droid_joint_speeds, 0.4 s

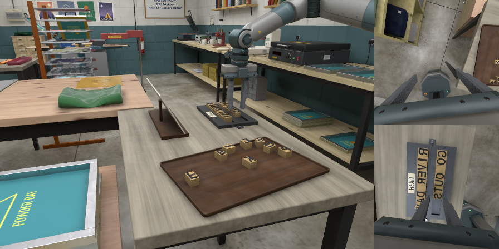R joints 52 116 -77 102 -79 66 -78, 244 -751 51, 0 0 -100, -89 45 0, 41. L joints 101 3 -82 85 -80 99 -97, 564 -98 219, 0 0 -100, 0 -100 0, 128. Torso joints 682. Base. Camera 1047 -86 361, -59 -72 -35, -77 64 -1

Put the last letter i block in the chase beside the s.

[-0.12, -0.16, 0.35, 0.12, -0.07, 0.16, 1.71, 0.68, 0.00, 0.00, 0.00, 0.00, 0.00, 0.00, 0.00, 0.00, -0.002, 0.000, 0.000, 0.000]
